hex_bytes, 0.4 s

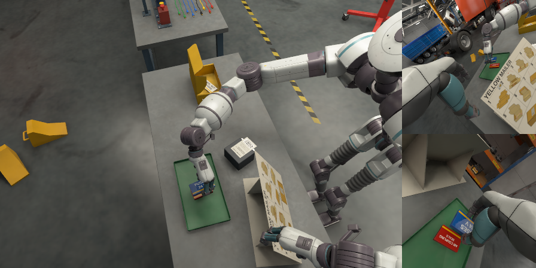R -84 1219 590, -18 98 -8, 41 0 -91, 51, tips 21 21 153, 29 93 155, 6 92 154. L 192 985 249, -16 98 9, 88 18 -44, 90, tips 21 -3 153, 30 -113 155, 6 -113 154. Base. Camera 2149, -6 81 58, 100 8 0

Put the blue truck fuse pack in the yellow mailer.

AB436C744888800A32B228008008008008008008008008008008008008008008003EB800800800800800800800800800800800800
